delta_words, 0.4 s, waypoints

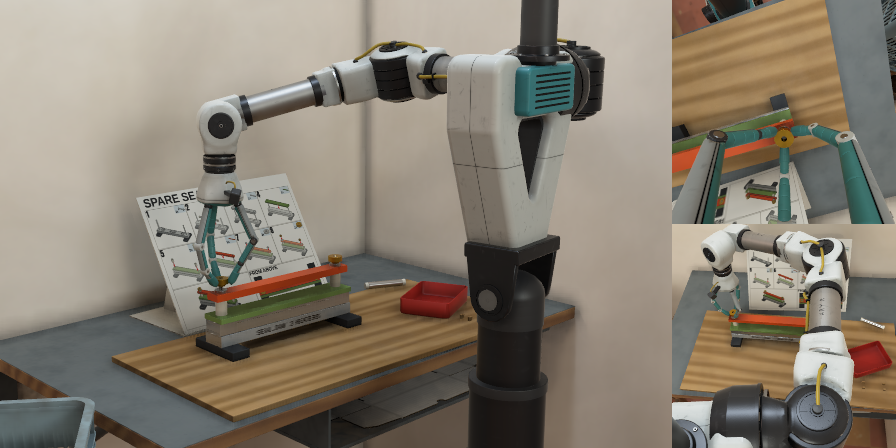R -213 518 1851, -1 100 0, -100 -1 8, 24, tips 0 -18 198, 16 9 199, -16 10 199. Base. Camera 674, 0 22 98, 100 0 0

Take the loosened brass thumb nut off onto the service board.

R right 1 up 16 away 1 cw 2 close 15t500514496i480489492m518489493
